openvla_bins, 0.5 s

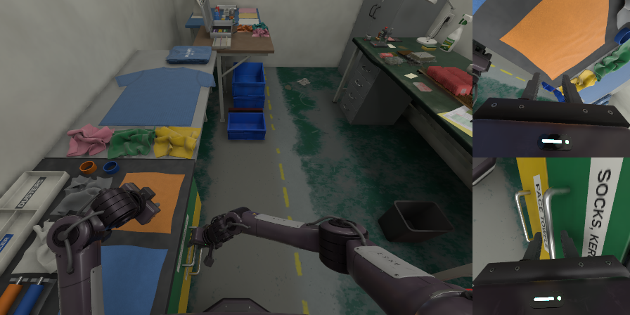R -162 343 771, -58 53 62, -82 -39 -42, 34. L -269 134 615, -8 14 99, -73 -69 4, 40. Base. Head 0 49. Camera 1481, 0 -66 -75

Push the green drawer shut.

152 106 102 128 128 128 78 128 128 128 128 128 128 92 128 128 128 128 128
